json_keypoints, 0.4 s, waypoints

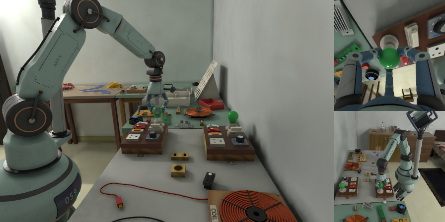R 324 383 131, -1 0 -100, -78 -62 1, 39, tips 0 -27 146, 24 14 146, -24 14 146. Base. Camera 498 -531 416, -13 95 -29, 99 12 -5
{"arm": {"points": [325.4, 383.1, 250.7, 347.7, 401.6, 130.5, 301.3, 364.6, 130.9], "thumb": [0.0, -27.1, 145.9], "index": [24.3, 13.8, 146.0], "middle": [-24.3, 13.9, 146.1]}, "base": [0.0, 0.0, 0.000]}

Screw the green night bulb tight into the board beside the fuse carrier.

{"arm": {"points": [323.4, 382.2, 241.2, 341.4, 396.1, 121.3, 306.4, 368.7, 121.1], "thumb": [0.0, -17.3, 142.6], "index": [11.4, 6.5, 141.2], "middle": [-11.3, 6.6, 141.2]}, "base": [-0.1, 0.0, 0.000]}
